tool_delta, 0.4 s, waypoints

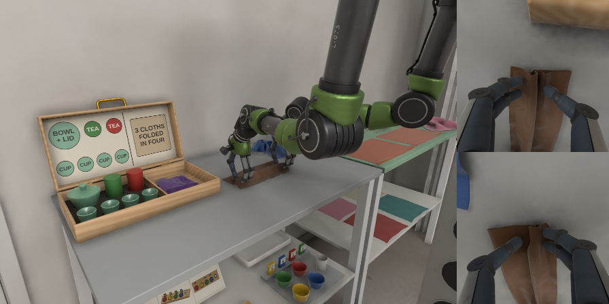R 203 414 1070, 0 100 0, 60 0 -80, 33, tips 0 -26 145, 12 24 147, -12 24 146. L 34 413 940, 0 100 0, -61 0 79, 33, tips 0 26 145, 12 -24 146, -12 -24 146. Base. Camera 1290, 0 32 95, 100 1 0

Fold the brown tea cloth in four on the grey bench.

R501500500500500500491t500505500i500495500m500495500 L500500499500500500493t500496500i500504500m500505500 B500500500
